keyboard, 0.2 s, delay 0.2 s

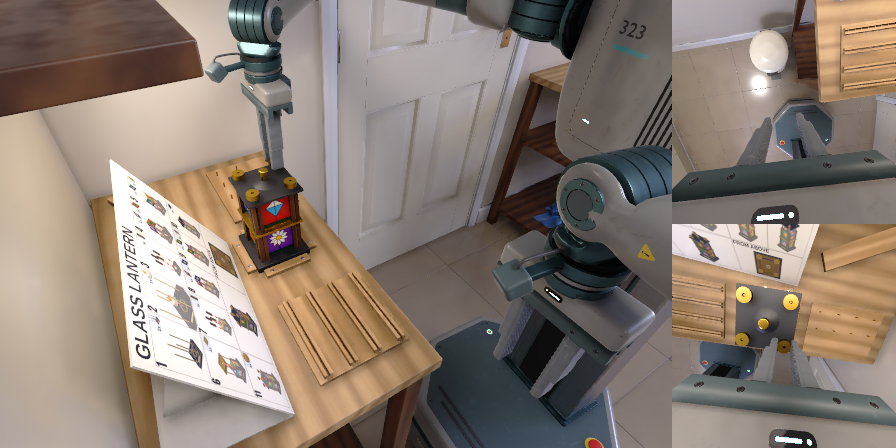R -128 433 693, 0 100 0, -51 0 86, 23. L 224 451 251, 0 100 0, -50 0 86, 46. Base. Camera 630, 0 66 75, 100 1 0

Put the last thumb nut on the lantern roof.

R> x10
